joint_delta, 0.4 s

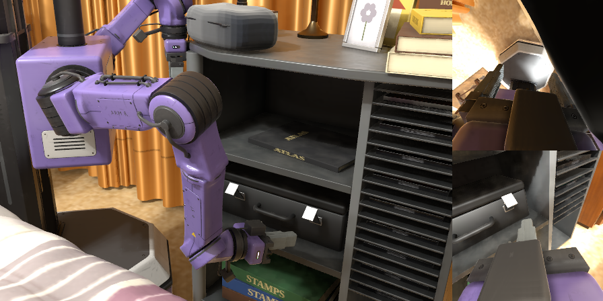R joints 111 45 2 116 -76 87 -45, 508 -302 407, 95 25 -17, 25 -97 0, 0. L joints 134 30 84 123 100 102 -123, 292 31 681, 0 0 -100, 0 -100 0, 94. Torso joints 304. Camera 216 -1129 964, 16 91 -37, 98 -17 1

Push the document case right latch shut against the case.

R457423600442622456501501
